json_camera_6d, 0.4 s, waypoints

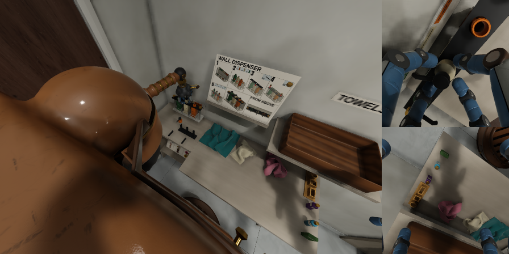R 641 347 337, 0 60 80, -70 -57 42, 195, tips 0 -110 179, 109 0 179, 0 109 179, -109 0 179. L -39 -233 1102, 12 43 89, 72 58 -38, 39, tips 0 30 179, 30 0 179, 0 -29 178, -30 0 179. Base. Head 45 53. Camera 947, 0 -60 -80
{"right": {"position": [0.641, 0.347, 0.337], "rotation": [-0.710, 0.565, -0.420, -0.704, -0.570, 0.424], "gripper": 0.195, "thumb": [0.000, -0.110, 0.179], "index": [0.109, 0.000, 0.179], "middle": [0.000, 0.109, 0.179], "ring": [-0.109, 0.000, 0.179]}, "left": {"position": [-0.039, -0.233, 1.102], "rotation": [0.684, -0.687, 0.244, 0.719, 0.582, -0.379], "gripper": 0.039, "thumb": [0.000, 0.030, 0.179], "index": [0.030, 0.000, 0.179], "middle": [0.000, -0.029, 0.178], "ring": [-0.030, 0.000, 0.179]}, "base": [0.000, 0.000, 0.000], "head": [0.790, 0.930]}

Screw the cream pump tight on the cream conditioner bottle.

{"right": {"position": [0.641, 0.347, 0.337], "rotation": [-0.710, 0.565, -0.420, -0.704, -0.570, 0.423], "gripper": 0.195, "thumb": [0.000, -0.110, 0.179], "index": [0.109, 0.000, 0.179], "middle": [0.000, 0.109, 0.179], "ring": [-0.109, 0.000, 0.179]}, "left": {"position": [-0.038, -0.233, 1.104], "rotation": [0.733, -0.636, 0.242, 0.671, 0.619, -0.407], "gripper": 0.029, "thumb": [0.000, 0.025, 0.179], "index": [0.024, 0.000, 0.179], "middle": [0.000, -0.023, 0.179], "ring": [-0.024, 0.000, 0.179]}, "base": [0.000, 0.000, 0.001], "head": [0.789, 0.930]}
